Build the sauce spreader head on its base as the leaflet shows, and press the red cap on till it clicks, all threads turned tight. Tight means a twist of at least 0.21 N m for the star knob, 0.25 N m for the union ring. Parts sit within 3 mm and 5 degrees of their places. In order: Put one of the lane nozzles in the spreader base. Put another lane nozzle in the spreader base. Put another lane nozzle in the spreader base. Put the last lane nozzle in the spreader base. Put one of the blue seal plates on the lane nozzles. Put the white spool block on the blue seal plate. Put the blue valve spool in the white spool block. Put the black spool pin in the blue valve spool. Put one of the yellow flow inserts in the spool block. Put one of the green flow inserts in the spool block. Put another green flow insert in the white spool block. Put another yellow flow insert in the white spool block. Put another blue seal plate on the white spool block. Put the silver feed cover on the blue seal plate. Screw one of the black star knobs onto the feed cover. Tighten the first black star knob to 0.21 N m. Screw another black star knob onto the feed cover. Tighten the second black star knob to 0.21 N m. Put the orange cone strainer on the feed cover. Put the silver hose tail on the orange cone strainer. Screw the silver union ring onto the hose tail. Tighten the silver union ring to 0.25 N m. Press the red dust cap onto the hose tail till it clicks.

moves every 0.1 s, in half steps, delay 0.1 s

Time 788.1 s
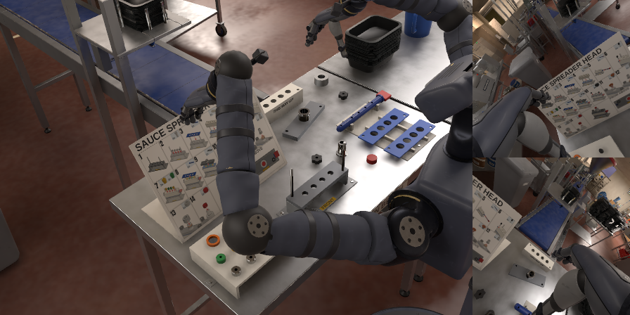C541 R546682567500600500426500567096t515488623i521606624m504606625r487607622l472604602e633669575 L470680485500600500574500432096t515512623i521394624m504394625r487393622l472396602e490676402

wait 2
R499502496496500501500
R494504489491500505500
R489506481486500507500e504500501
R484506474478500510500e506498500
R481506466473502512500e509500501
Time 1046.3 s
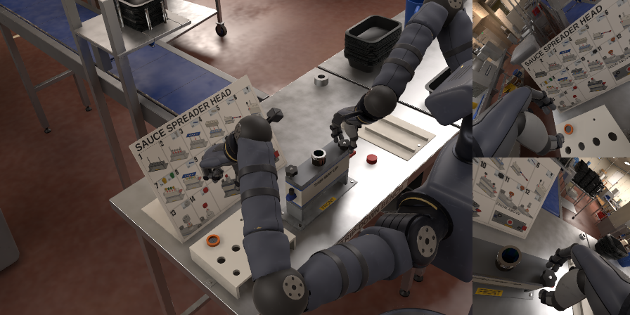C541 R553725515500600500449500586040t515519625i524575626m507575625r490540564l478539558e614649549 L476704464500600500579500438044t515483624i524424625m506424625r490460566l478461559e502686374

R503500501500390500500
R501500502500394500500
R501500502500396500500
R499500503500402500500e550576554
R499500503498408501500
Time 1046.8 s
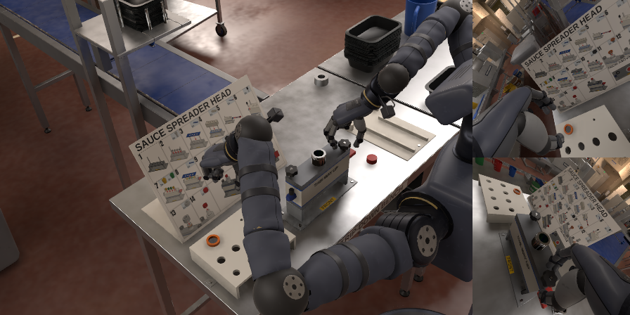C541 R553725515500600501400500503040t515519625i524575626m507575625r490540566l479539559e632667571 L476704464500600500579500438044t515483624i524424625m506424625r490460566l478461559e502686374

R498500501497408499500e499600545
R498502501499406498500e470618541
R499504503499402498500
R498502501499396498500
R499500498500390500500
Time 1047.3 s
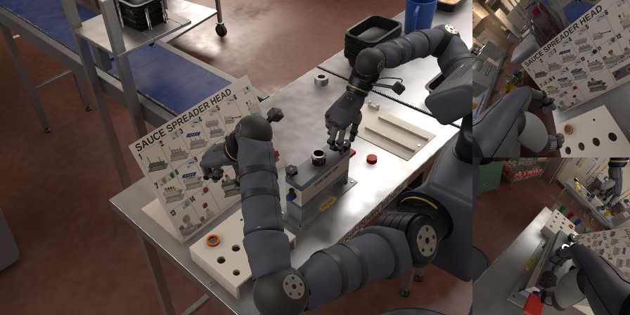C541 R553725516500600501434501425040t515519625i524575626m507575625r490540566l479539559e631692581 L476704464500600500579500439044t515483624i524424625m506424625r490460566l478461559e502686374

R499500498500386500500
R498500501499386498500
R498500501501386497500e403512461
R499502498502388499500
R501500497502388499500e416484450
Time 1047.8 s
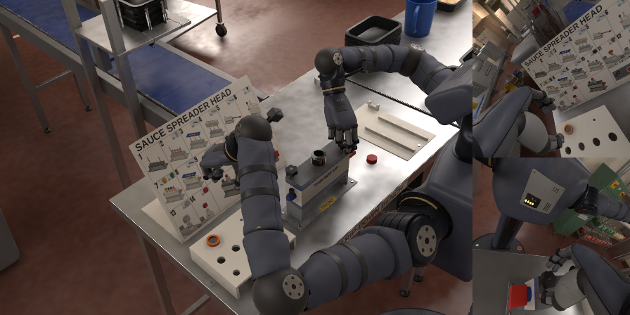C541 R553725516499600500522500402040t515519625i524575626m507575625r490540566l479539559e608702576 L476704464500600500579500439044t515483624i524424625m506424625r490460566l478461559e502686374

R499500498502386499500e431446446
R499500498504388499500e449408442
R499500498504392499500e470378436
R500498500502410499500e486380437
R503498501502430499500e495406444
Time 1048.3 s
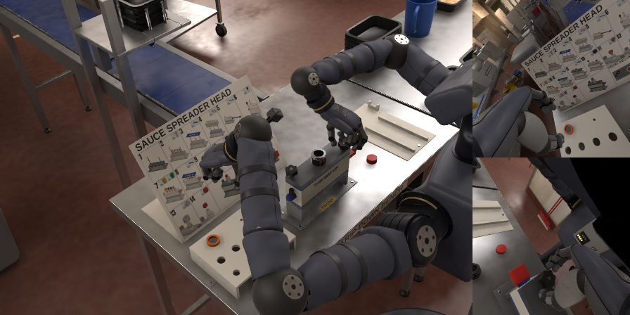C541 R552726515500600499595500468040t515519625i524575626m507575625r490540566l479539559e592686561 L476704464500600500579500439044t515483624i524424625m506424625r490460566l478461559e502686374

R503500501502460499500
R501500502501486502500e500482487
R499500503
R500498500500500500500
hold
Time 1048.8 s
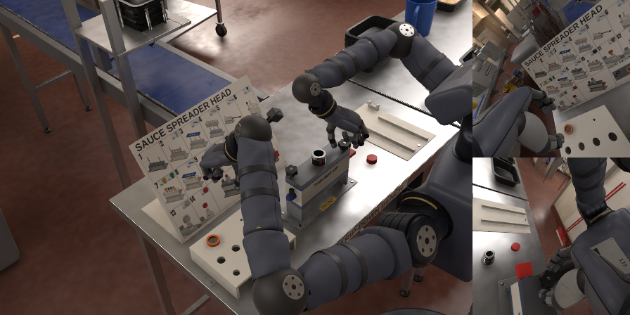C541 R553725515500600500600500501040t515519625i524575626m507575625r490540566l479539559e592673554 L476704464500600500579500438044t515483624i524424625m506424625r490460566l478461559e502686374

Rt500504500i500496500m500497500
Rt500506500i500494500m500495500
R501500502500498500500i500494500m500495500
Rt500505500i500494500m500495500
R500500500500500500500t500500499i500494500m500495500
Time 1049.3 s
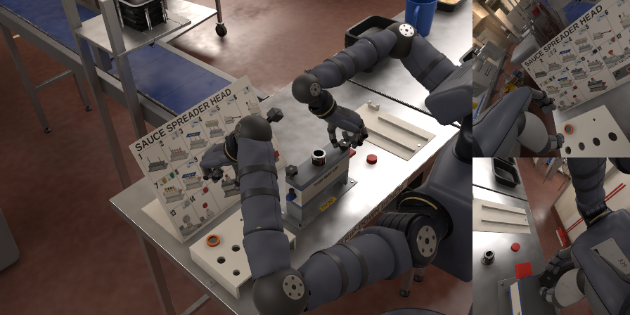C541 R553725515500600500600500502030t515524625i524569626m507570625r490540566l479539559e592673554 L476704464500600500579500438044t515483624i524424625m506424625r490460566l478461559e502686374

Ri500496500m500495500
R500500500500502500500i499499499m500495500
R500500500500522500500t500504500i499495499m500499500
R498500501501548502500t501515498i499491498m499495498r500500498l500501498e518494515
R498500501501578502500t502520495i499488497m499493496r500500497l500500497e532490524
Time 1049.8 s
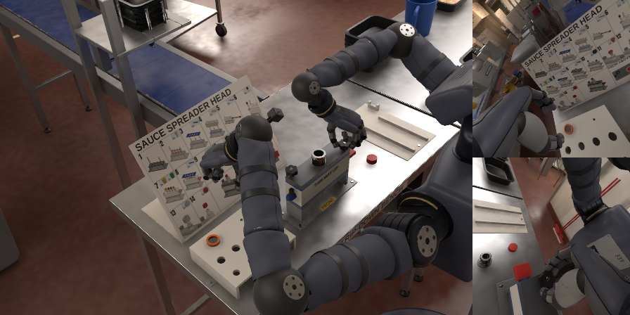C541 R553725515500600500600500491027t514524624i524566626m507566626r490540566l479539559e592673554 L476704464500600500579500438044t515483624i524424625m506424625r490460566l478461559e502686374

R501500502498598501500m499492496l501500497e549490535
R501500502498608501500r500500497l501501498
R503500501498610501500t504520494i497487496m500492497r500500497l501501498e568532564
R503500501498610501500t505522493i497486496m500490496l500500498e573564578
R503500501498610501500t505525492i497486496m500490496r500500497l500500498e583548565
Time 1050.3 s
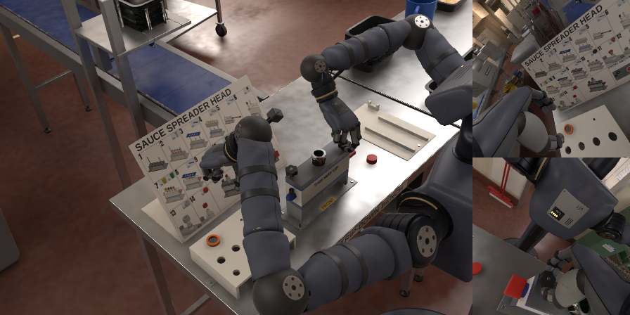C541 R552725515500600501552501415025t513525624i524565626m506564625r490540561l479540555e605674565 L476704463500600500579500439044t515483624i524424625m506424625r490460566l478461559e502686374

R504500501501612502500l500500498
R504498501501612502500i498485495r500501497l500501498
R504500499499610503500t506525492l500501498e598456505
R504500499499608503500
R506500498501604502500t507525492r500501499l500501499e578416463
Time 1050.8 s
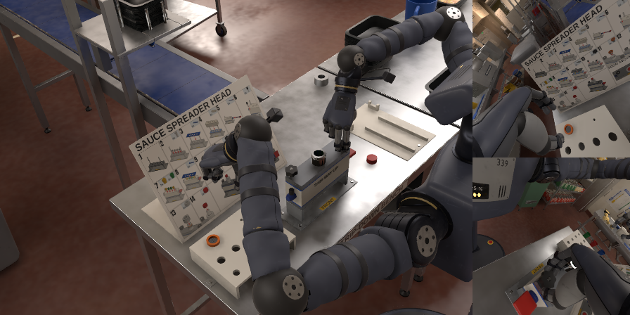C541 R552725515500600500453500412024t513526624i525565626m506565625r490541557l478541552e628675574 L476704464500600500579500438044t515483624i524424625m506424625r490460566l478461559e502686374

R506500498500600500500
R505500496500596500500e545376403
R506500493501592502500t507525492r500501499
R506500493503588501500e508362318
R504500494502578499500e495390312
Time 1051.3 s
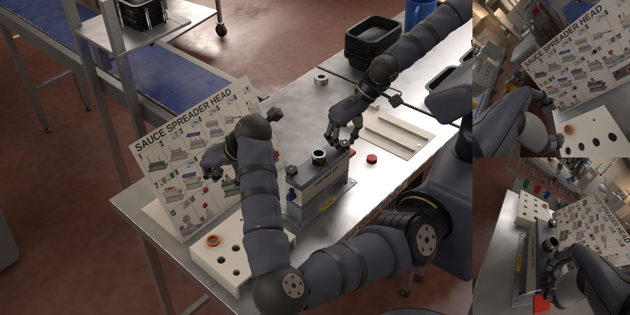C541 R552725516500600499402499482024t513526624i525565626m506565625r490542556l478542551e643647554 L476704464500600500579500438044t515483624i524424625m506424625r490460566l478461559e502686374

R504500494502568499500e489436359
R505500496502564499500t509524492m499488495r499501499e484472421
R505500496502576499500e472484446
R502500495502596499500e451490454
R502500493502608499500i496483495e431500470
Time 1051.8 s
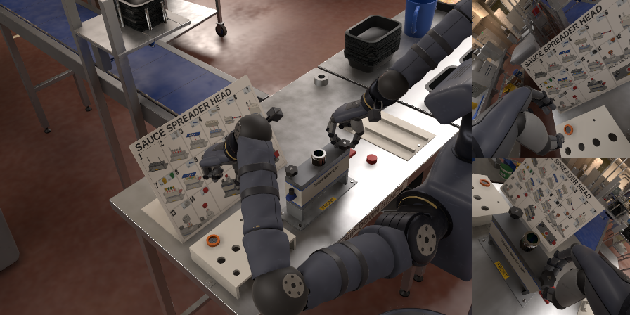C541 R553725516500600499409500541024t515527624i525566626m505565625r490543556l478542551e639631524 L476704464500600500579500438044t515483624i524424625m506424625r490460566l478461559e502686374

R500500494502610499500e414514493
R498500494502610499500e402526512
R498500494501610497500t504523493m501489496e394538526
R498500494499610498500e395550538
R498500494499610498500e404556539
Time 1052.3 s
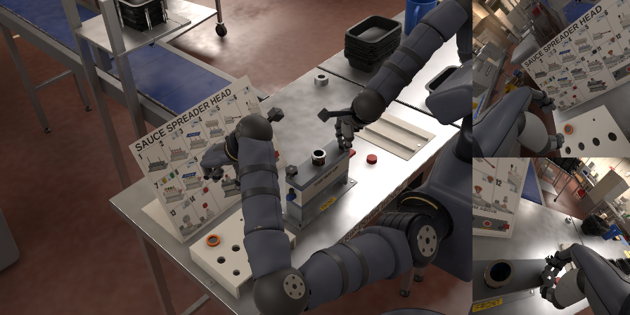C541 R553725516499600500497500600024t517527624i524567626m506565625r489543556l478542551e617635523 L476704464500600500579500438044t515483624i524424625m506424625r490460566l478461559e502686374

R497500497499610498500e415564546
R497500497499610498500e428562543
R499500498501596497500t502523492e462520490
R499500498501574497500e490480431
R499498498500546500500e499476434
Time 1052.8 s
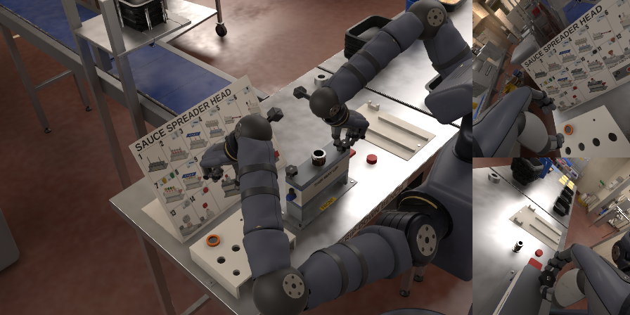C541 R553726515500600500580500560024t516526624i524566626m506564625r489543556l478542551e599647530 L476704464500600500579500439044t515483624i524424625m506424625r490460566l478461559e502686374

hold
R498500501
hold
R499500498500500500500t502522493i498485495m500491496
Rt501510498i499493498m500496498
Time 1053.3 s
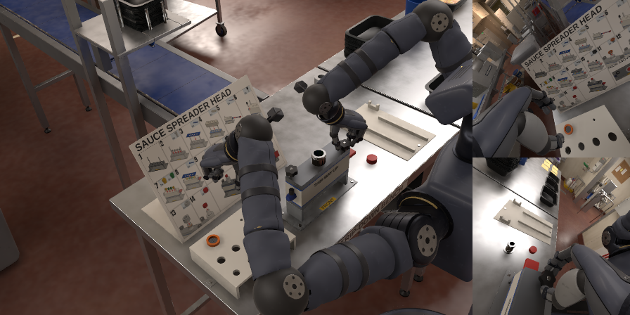C541 R553725515499600500587500548024t516526624i524566626m506564625r489543556l478542551e599644522 L476704464500600500579500438044t515483624i524424625m506424625r490460566l478461559e502686374

R500498500500498500500t500499500i499500500m500501500
Rt500498500i499502500m500501500
Rt500497500i500503500m500502500
R499500498499482498500t500497500i500503500m500503500e499506515
R500500500499456498500t500494500i500508499m500508500r500499502l500499501e501516542
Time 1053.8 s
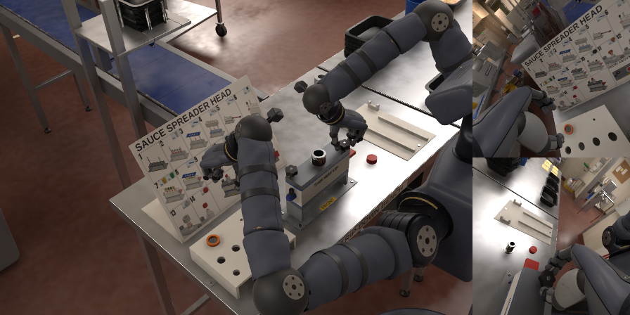C541 R553725515499600500587500550030t516523624i524570626m506567625r489543556l478542551e599644522 L476704464500600500579500438044t515483624i524424625m506424625r490460566l478461559e502686374

R501500502500424500500t500496500i500505499r500498506l500500503e504524569
R501500502501400502500r500499505l500499504
R502500499500388500500i500499500m500501500r500499503
R503500497502384499500r501498504l501498505
R501500497500384500500l501498503e548518574
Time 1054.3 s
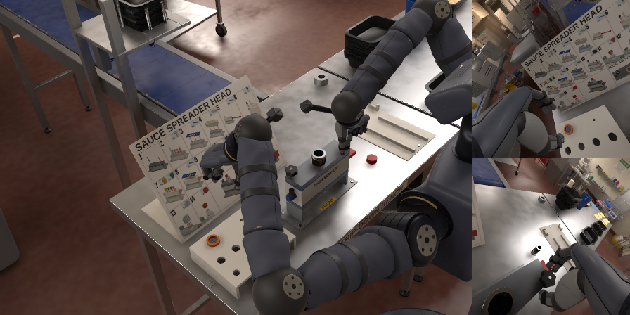C541 R553725515500600500532500595041t515519624i524575625m506575625r490541561l478541555e603647535 L476704464500600500579500438044t515483624i524424625m506424625r490460566l478461559e502686374

R501500502500386500500l501499503
R501500504500386500500r500500502
R501500502500384500500
R502500499500386500500r500501501l500500501e579562593
R502500499500388500500
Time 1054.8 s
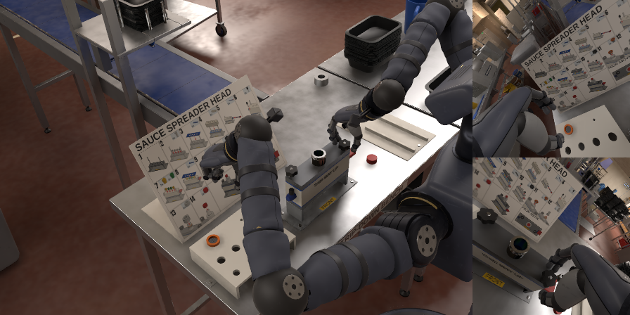C541 R553725515501600500424500565041t515519624i524574625m506574625r490539565l479539559e619655558 L476704464500600500579500438044t515483624i524424625m506424625r490460566l478461559e502686374

R501500502498394501500e572578574
R499502503498402501500
R499500503498406501500
R498500501500410500500e514582539
R498500501500412500500e492594535
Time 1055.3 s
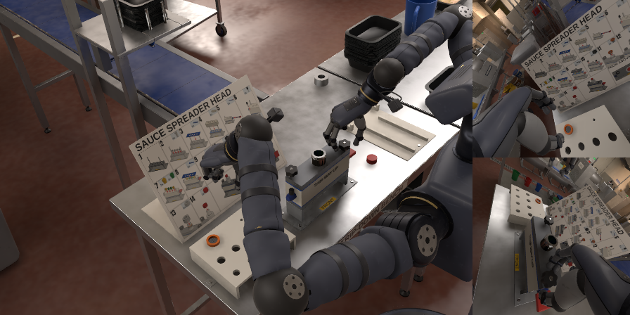C541 R553725515500600501403500477041t515519624i524574625m506574625r491540566l479539560e635675576 L476704464500600500579500438044t515483624i524424625m506424625r490460566l478461559e502686374

R499502503497410499500
R499502503499406498500
R500500500500400500500
R499500498500392500500
R499502498499386498500e410534480
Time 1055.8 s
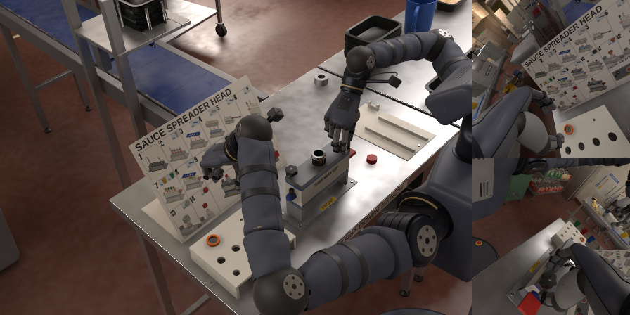C541 R553725515500600501455500410041t515519624i524574625m506574625r491540566l479539560e627695581 L476704464500600500579500439044t515483624i524424625m506424625r490460566l478461559e502686374

R497502499501384497500
R498500501502384499500
R500500500502384499500e403506450
R499500498502384499500e416476445
R499500498502384499500e434436443
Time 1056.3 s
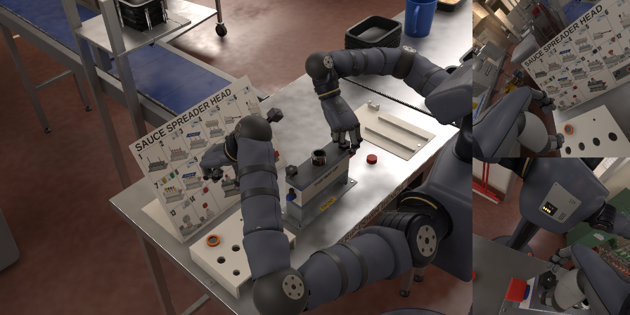C541 R553726515499600499557500418041t515519624i524574625m506574625r491540566l479539560e602701572 L476704464500600500579500439044t515483624i524424625m506424625r490460566l478461559e502686374

R499500498504390499500e457400441
R502498499504408499500e477390442
R502498499502430499500e490406450
R501500502502462499500e497446469
R501500502500486500500
